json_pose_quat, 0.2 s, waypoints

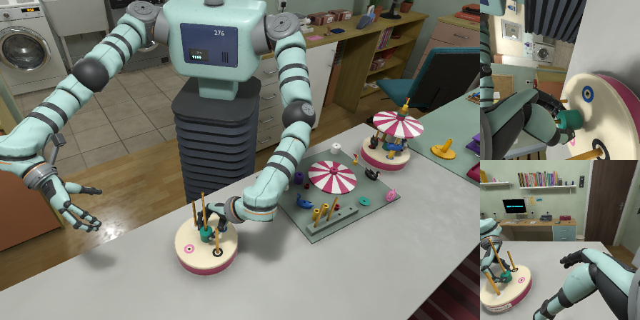R 646 -122 200, -35 62 -70, 88 47 -2, 81, tips 13 -10 103, 18 89 104, 3 90 105. L 575 109 75, 39 -38 -84, 67 74 -3, 27, tips 12 -19 104, 20 -60 106, 6 -58 106. Base. Camera 1002 263 711, -75 -12 -65, -18 98 2
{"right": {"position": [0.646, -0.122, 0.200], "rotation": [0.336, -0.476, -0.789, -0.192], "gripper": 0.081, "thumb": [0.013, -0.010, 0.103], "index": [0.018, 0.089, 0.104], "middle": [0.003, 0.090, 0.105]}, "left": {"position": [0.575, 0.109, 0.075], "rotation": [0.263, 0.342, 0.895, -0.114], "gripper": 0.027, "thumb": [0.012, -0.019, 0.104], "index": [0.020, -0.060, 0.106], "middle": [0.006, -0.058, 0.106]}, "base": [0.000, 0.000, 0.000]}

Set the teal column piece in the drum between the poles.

{"right": {"position": [0.646, -0.120, 0.200], "rotation": [0.336, -0.477, -0.790, -0.192]}, "left": {"position": [0.575, 0.109, 0.073], "rotation": [0.263, 0.341, 0.895, -0.113], "gripper": 0.032, "thumb": [0.012, -0.017, 0.104], "index": [0.020, -0.063, 0.106], "middle": [0.005, -0.061, 0.106]}, "base": [0.000, 0.000, -0.001]}
